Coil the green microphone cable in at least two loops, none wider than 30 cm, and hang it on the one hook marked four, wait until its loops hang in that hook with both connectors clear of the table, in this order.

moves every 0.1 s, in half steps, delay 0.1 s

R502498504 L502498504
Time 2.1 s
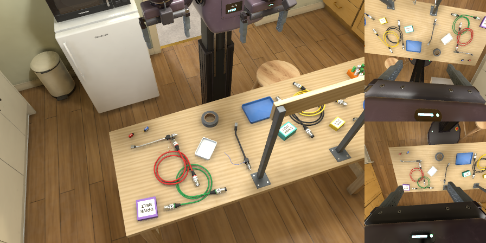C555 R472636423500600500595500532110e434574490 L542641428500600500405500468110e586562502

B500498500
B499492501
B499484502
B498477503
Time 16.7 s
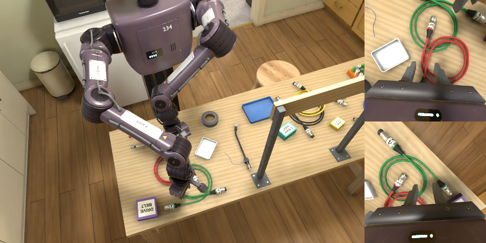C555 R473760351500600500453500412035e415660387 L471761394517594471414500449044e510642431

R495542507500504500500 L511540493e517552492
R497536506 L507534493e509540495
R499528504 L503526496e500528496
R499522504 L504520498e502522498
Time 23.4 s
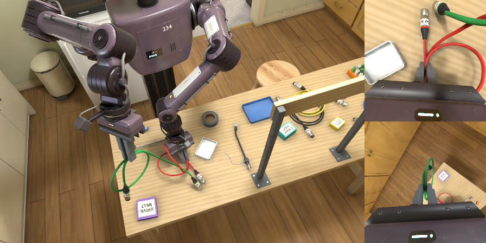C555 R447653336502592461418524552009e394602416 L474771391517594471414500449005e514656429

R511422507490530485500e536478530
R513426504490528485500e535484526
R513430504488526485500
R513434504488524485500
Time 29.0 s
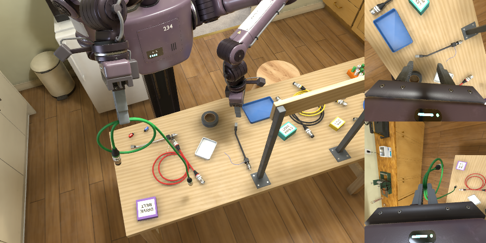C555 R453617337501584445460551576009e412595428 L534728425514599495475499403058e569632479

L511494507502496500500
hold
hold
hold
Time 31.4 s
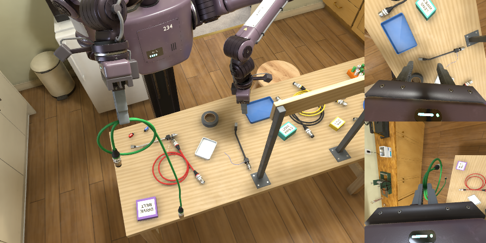C555 R453617337501583445460551576009e412595428 L538727427514599497480500402058e571633483

hold
hold
hold
hold
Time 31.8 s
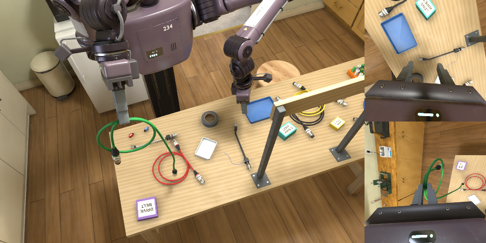C555 R453617337501584445460551576009e412595428 L538727427514599497480500402058e571633483

hold
hold
hold
hold
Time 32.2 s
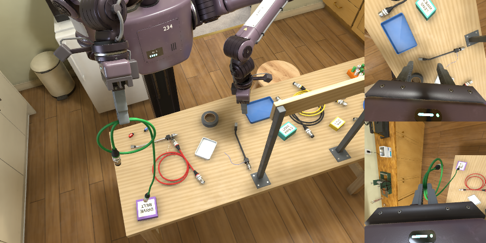C555 R453617337501584445460551576009e412595428 L538727427514599497480500402058e571633483

hold
hold
hold
hold
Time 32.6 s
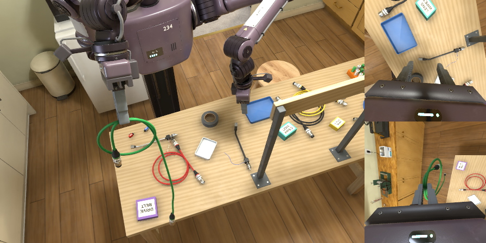C555 R453617337501583445460551576009e412595428 L538727427514599497480500402058e571633482

hold
hold
hold
hold
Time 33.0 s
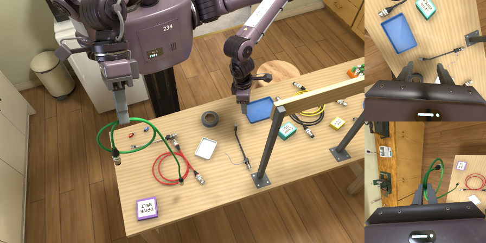C555 R453617337501584445460551576009e412595428 L538727427514599497480500402058e571633483

hold
hold
hold
hold
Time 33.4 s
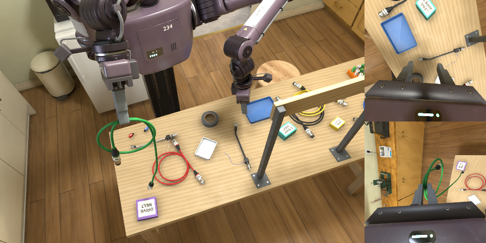C555 R453617337501584445460551576009e412595428 L538727427514599497480500402058e571633483

hold
hold
hold
hold
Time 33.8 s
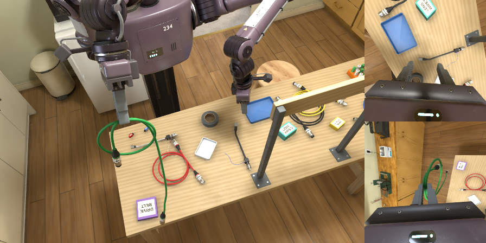C555 R453617337501583445460551576009e412595428 L538727427514599497480500402058e571633483

hold
hold
hold
hold
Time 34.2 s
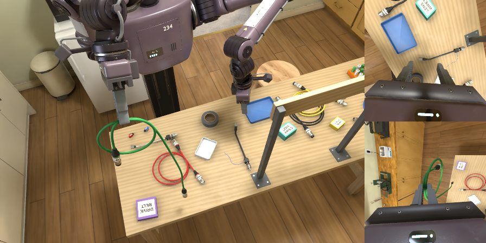C555 R453617337501584445460551576009e412595428 L538727427514599497480500402058e571633483

hold
hold
R501506508500502498500
R504516516501506496500
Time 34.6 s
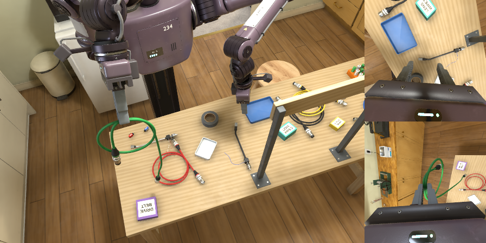C555 R453617337501584445460551576009e412595428 L538727427514599497480500402058e571633483

R507526521503510494500
R512532529505510493500
R514536532505510493500e490498501
R514538531505512491500e491498505 Le496494497
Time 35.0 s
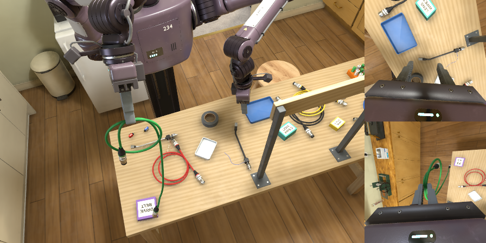C555 R455623341501585447466550580009e408595429 L538727427514599497480500402058e571633483

R511534527505512491500e493496505
R507528523505510493500
R504522516503508496500
R501518508503506496500
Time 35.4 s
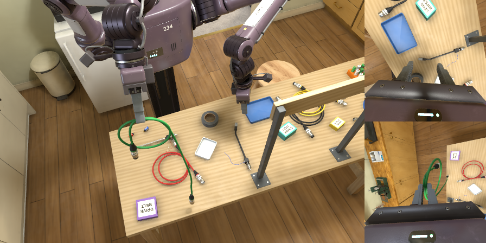C555 R459631347501587450476548584009e405594430 L538727427514599497480500402058e570632483

R499514504504506498500
R496512502504504498500
R496510502502504498500
R496510502502506498500
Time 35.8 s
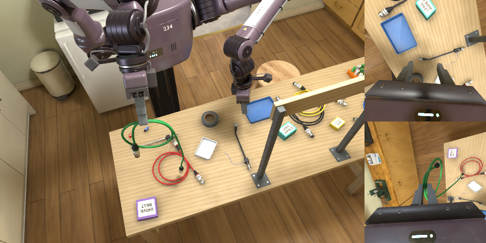C555 R459634348501588452481547586009e404594429 L538727426514599497480500402058e570632483

R497510504502506498500
R497510504504504498500
R496510502504504498500
R498510502501506496500
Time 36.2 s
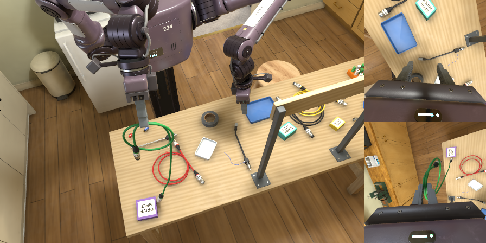C555 R459637348501589454484546588009e403595427 L538727427514599497480500402058e570632483

R498510502501506496500
R496510502
R497510504504504498500
R497510504504506498500
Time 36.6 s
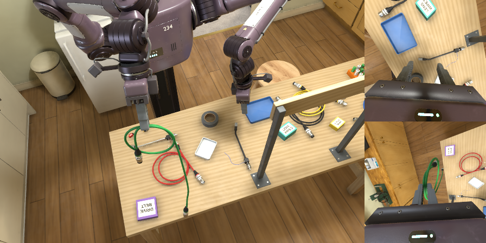C555 R459639348501589455488545588009e402596426 L538727427514599497480500402058e570632483

R498510502502504498500
R498510502502504498500
R496506502502504498500
R496504502
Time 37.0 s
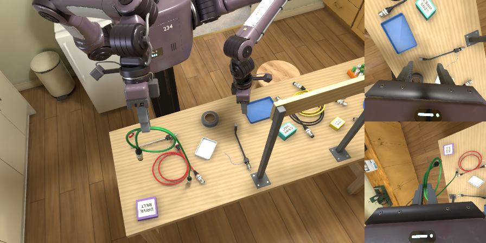C555 R459642348501590456492544590009e401596425 L538727427514599497480500402058e570632483

hold
hold
hold
hold
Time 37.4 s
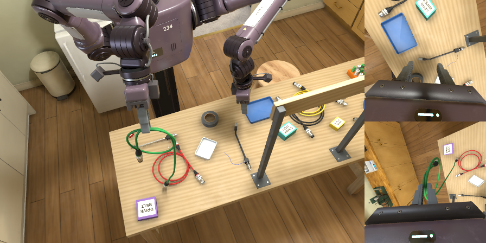C555 R459643348501590456493544590009e401597424 L538727427514599497480500402058e570632483

hold
R494500503
hold
hold
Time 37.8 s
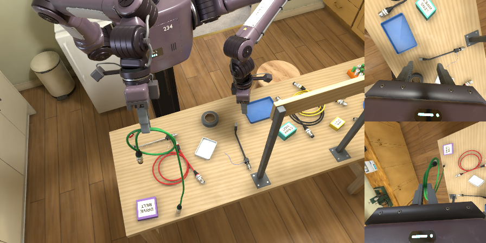C555 R459643348501590456493544590009e401597424 L538727427514599497480500402058e570632483

hold
hold
hold
hold
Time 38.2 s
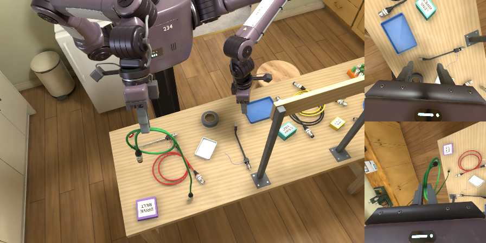C555 R459643348501590456493544590009e400597424 L538727427514599497480500402058e570632483

R496500502
R497502504502502500500
R497506504
R497508504502500500500
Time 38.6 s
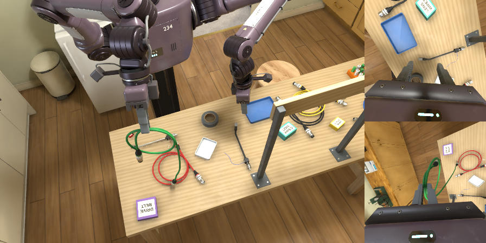C555 R459643348501590457494543590009e400597424 L538727427514599497480500402058e570632483

R497510504
R497510504502500500500
R497510506
R497508506502500500500
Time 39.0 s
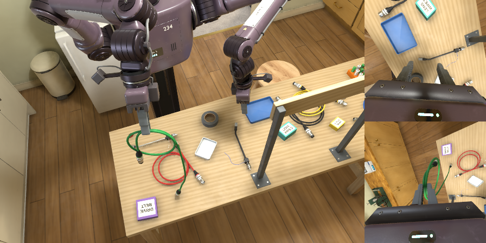C555 R459645348501590457494543590009e399597423 L538727427514599497480500402058e570632483

R497508504504500500500
R497510504
R497510504
R497508504
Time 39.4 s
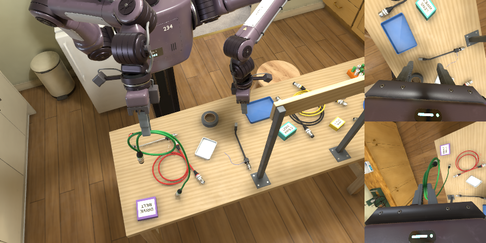C555 R458648349501591459494541591009e399598422 L538727427514599497480500402058e570632483

R497506504502500500500
R497504504
hold
hold
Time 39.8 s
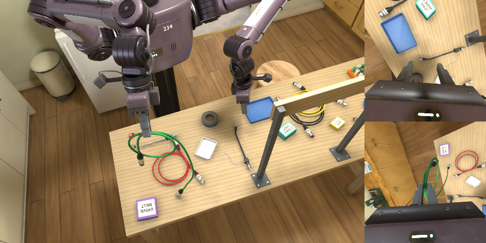C555 R458650349501591459494541591009e398598422 L538727427514599497480500402058e570632483

hold
hold
hold
hold
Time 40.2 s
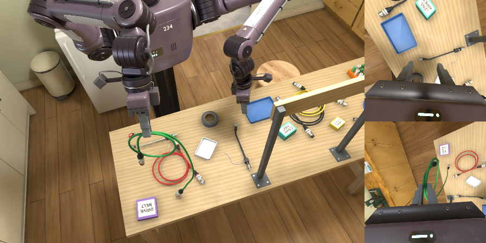C555 R458650349501591459494540591009e398598422 L538727427514599497480500402058e570632483

hold
hold
hold
hold
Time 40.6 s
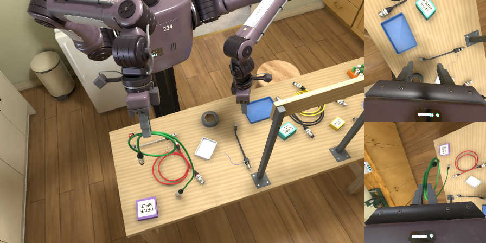C555 R458650349501591459494540591009e398598422 L538727427514599497480500402058e570632483

hold
hold
hold
hold
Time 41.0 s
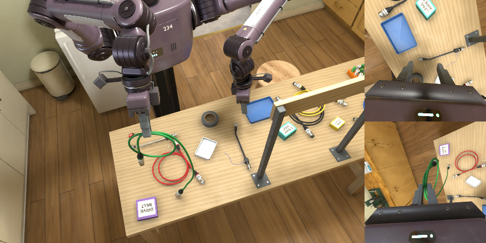C555 R458650349501591459494541591009e398598422 L538727427514599497480500402058e570632483

hold
hold
R498492502
R498484500498500500500
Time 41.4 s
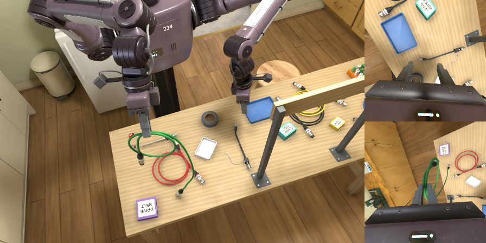C555 R458650349501591459494541591009e398598422 L538727427514599497480500402058e570632483

R500476498
R501472496496500499500
R503472494e519494510
R503476494496500500500
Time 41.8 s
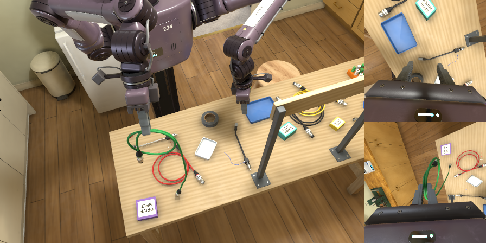C555 R459645348501591458494542590009e400597423 L538727427514599497480500402058e570632483

R505482493
R505490491
R505496489
R507500489
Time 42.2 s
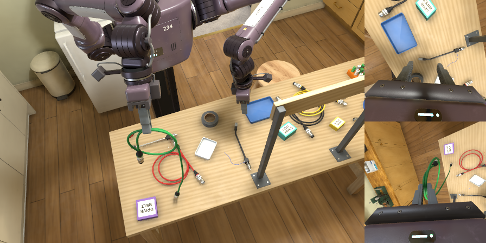C555 R460641346501590456493544590009e404596424 L538727427514599497480500402058e570632483

R507500489
R505500489
R505502491
R505504493
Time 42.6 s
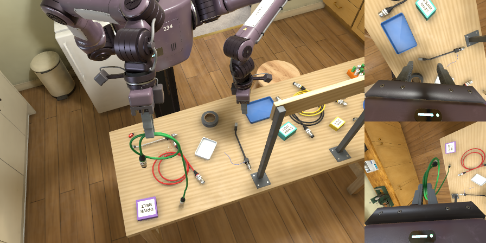C555 R462642343501590456493544590009e407597423 L538727427514599497480500402058e570632483

R505512495502500498500
R506520497504500500500
R506528499504500500500
R508532503504498500500
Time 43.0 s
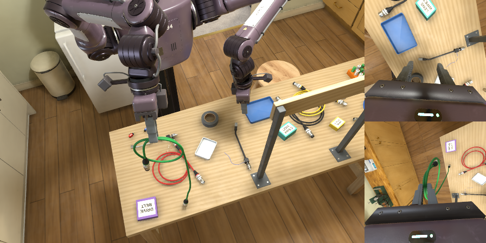C555 R464645342501590457493543590009e409599421 L538727427514599497480500402058e570632483

R517536504506494501500
R525538505506492503500
R537540507507488505500
R545542506507484507500
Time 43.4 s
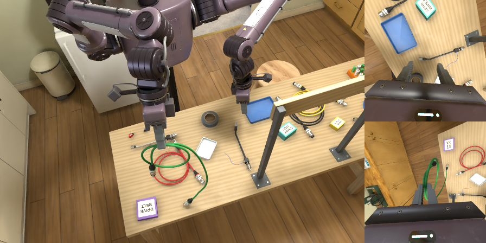C555 R469653342501592461489539591009e411601418 L538727427514599497480500402058e570632483

R549544508507480507500
R549544508507480507500
R545542506507480507500
R541542507507478507500
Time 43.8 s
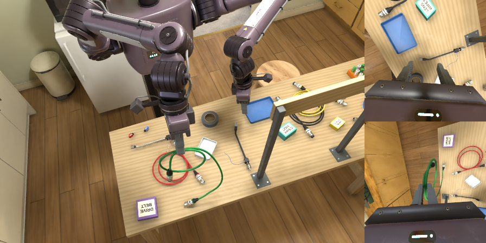C555 R480663342501594466475533591009e421606415 L538727427514599497480500402058e570632483

R533540510505474507500
R526536511505472507500
R520532512505470509500e525514503
R514532512505466509500
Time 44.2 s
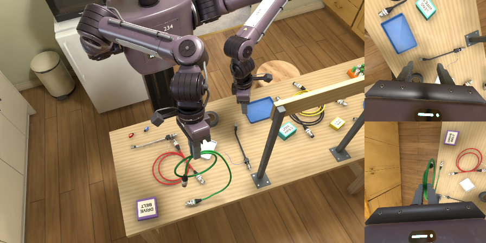C555 R489672344501595470455527585009e428610414 L538727427514599497480500402058e570632483

R512530513505464509500
R512530513505466509500e515522490
R512532513505466509500
R512532513505466509500
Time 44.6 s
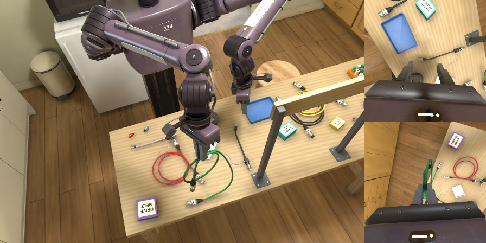C555 R493679346502597474433520571009e430612413 L538727427514599497480500402058e570632483

R510530513503466510500e517522490
R510532515503466510500e517524488
R510532513505466509500e517526492
R510530513505464509500e521526493
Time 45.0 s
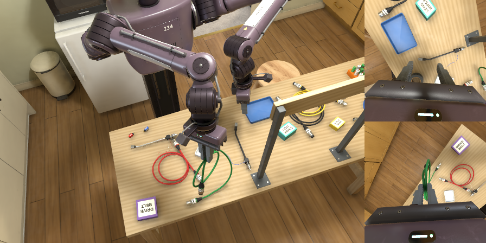C555 R496687348501597477415513551009e433616411 L538727427514599497480500402058e570632483

R508528513505464507500
R504530516505466507500
R500530516503466508500e505518491
R498526516503466506500e499516488
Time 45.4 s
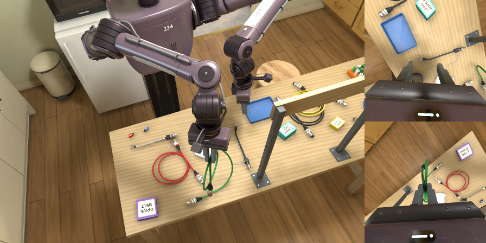C555 R499694351501598482404506526009e435619410 L538727427514599497480500402058e570632483

R496528517505464505500e496518486
R496528517505464505500e497516488
R496528517503466506500e501512492
R496526517503466506500
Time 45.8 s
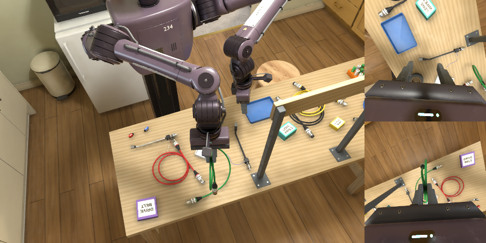C555 R499700354502599485400502498009e433621407 L538727427514599497480500402058e570632483

R496526519505464505500e503516492
R496526517505464505500e505518491
R496528517503464506500e507514495
R496528517503464506500
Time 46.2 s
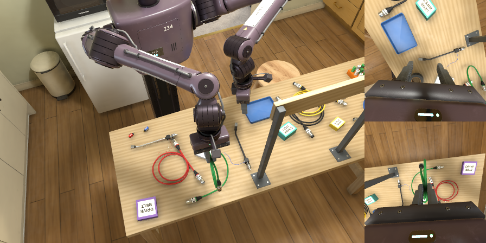C555 R499707358502599488404499471009e432623405 L538727427514599497480500402058e570632483

R496526517503466506500
R496526517503466506500e507518493
R496526517504464503500
R494526515504464503500
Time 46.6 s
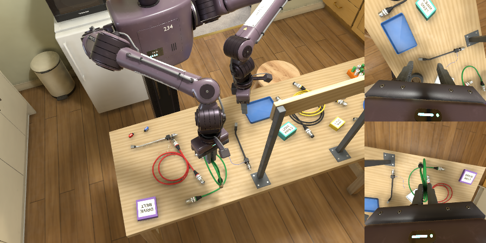C555 R499713361500600491416496446009e433625404 L538727427514599497480500402058e570632483

R492526515502464504500
R494524515502464502500e499518488
R494522513502466502500
R492522513504470501500
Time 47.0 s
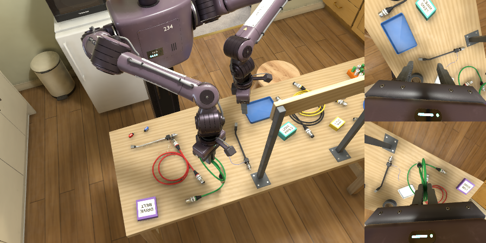C555 R499719364500600494434496425009e432627402 L538727427514599497480500402058e570632483

R493516511504476501500
R495510507502482500500
R497504506500490500500
hold
